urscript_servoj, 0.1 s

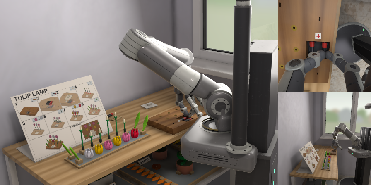R joints -24 54 -89 133 39 74 77, 297 -286 867, -6 -4 -100, -94 33 4, 0, tips 0 -11 176, 30 123 158, 0 10 179, -30 120 161. Torso joints 676. Base. Camera -342 1381 1608, 45 -83 -33, -89 -46 -6
servoj([-0.4127, 0.9424, -1.5528, 2.3230, 0.6792, 1.2850, 1.3454])
rq_move(255)
set_thumb([0.000, -0.011, 0.176])
set_index([0.030, 0.123, 0.158])
set_middle([0.000, 0.010, 0.179])
set_ring([-0.030, 0.120, 0.161])
set_torso([0.676])
set_base([0.000, 0.000, 0.0000])

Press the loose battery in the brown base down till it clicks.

servoj([-0.4190, 0.8925, -1.5583, 2.3495, 0.7077, 1.2359, 1.2510])
set_thumb([0.000, -0.007, 0.175])
set_middle([0.000, 0.006, 0.176])
set_ring([-0.030, 0.123, 0.158])
set_base([0.000, 0.000, -0.0001])
